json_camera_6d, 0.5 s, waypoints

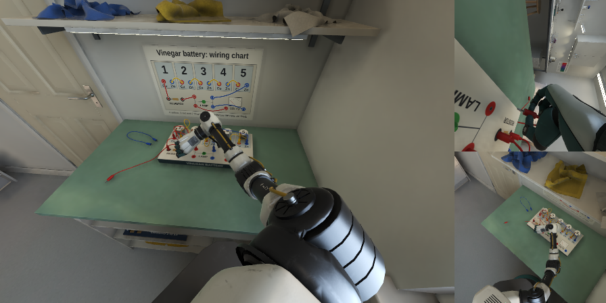R -242 -4 757, -75 21 63, -36 66 -66, 1, tips 18 35 106, 20 56 108, 6 45 62, -10 43 56, -22 42 51. Base. Head -45 45. Camera 1483, 1 -70 -72
{"arm": {"position": [-0.242, -0.004, 0.757], "rotation": [0.548, 0.722, 0.422, -0.365, 0.660, -0.656], "gripper": 0.001, "thumb": [0.018, 0.035, 0.106], "index": [0.020, 0.056, 0.108], "middle": [0.006, 0.045, 0.062], "ring": [-0.010, 0.043, 0.056], "little": [-0.022, 0.042, 0.051]}, "base": [0.000, 0.000, 0.000], "head": [-0.783, 0.785]}

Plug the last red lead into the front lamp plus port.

{"arm": {"position": [-0.183, 0.003, 0.781], "rotation": [0.573, 0.703, 0.422, -0.342, 0.673, -0.655], "gripper": 0.001, "thumb": [0.019, 0.041, 0.103], "index": [0.020, 0.049, 0.104], "middle": [0.006, 0.044, 0.063], "ring": [-0.011, 0.042, 0.056], "little": [-0.021, 0.041, 0.051]}, "base": [0.000, 0.000, 0.000], "head": [-0.784, 0.785]}
